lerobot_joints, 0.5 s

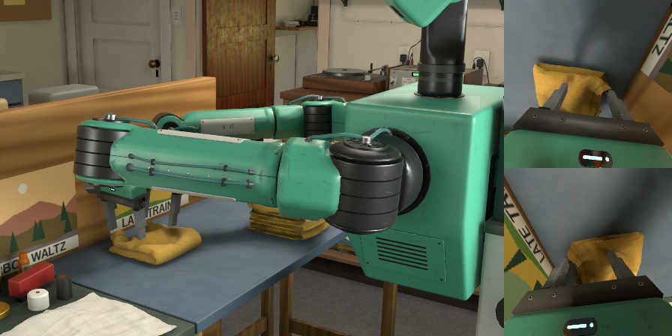R joints 84 18 -86 68 -92 81 140, 718 -52 56, 3 16 -99, -100 0 -3, 78. L joints 93 18 -103 69 102 -72 -42, 717 56 57, 3 -16 -99, 100 -2 3, 78. Torso joints 495. Base. Camera -310 1120 579, 53 -81 -25, -84 -55 1
{"right_j1.pos": 83.6, "right_j2.pos": 18.2, "right_j3.pos": -85.8, "right_j4.pos": 68.4, "right_j5.pos": -91.8, "right_j6.pos": 81.4, "right_j7.pos": 139.7, "right_grip.pos": 71, "left_j1.pos": 93.2, "left_j2.pos": 18.1, "left_j3.pos": -102.7, "left_j4.pos": 69.0, "left_j5.pos": 101.6, "left_j6.pos": -72.0, "left_j7.pos": -42.5, "left_grip.pos": 71, "t1.pos": 495.1, "forward.pos": 0.0, "left.pos": 0.0, "turn_left.pos": 0.0}

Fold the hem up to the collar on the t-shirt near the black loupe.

{"right_j1.pos": 85.0, "right_j2.pos": 18.6, "right_j3.pos": -85.9, "right_j4.pos": 69.9, "right_j5.pos": -92.5, "right_j6.pos": 81.9, "right_j7.pos": 140.6, "right_grip.pos": 65, "left_j1.pos": 94.5, "left_j2.pos": 19.0, "left_j3.pos": -102.3, "left_j4.pos": 71.3, "left_j5.pos": 100.4, "left_j6.pos": -71.5, "left_j7.pos": -40.5, "left_grip.pos": 65, "t1.pos": 495.1, "forward.pos": 0.0, "left.pos": 0.1, "turn_left.pos": 0.0}
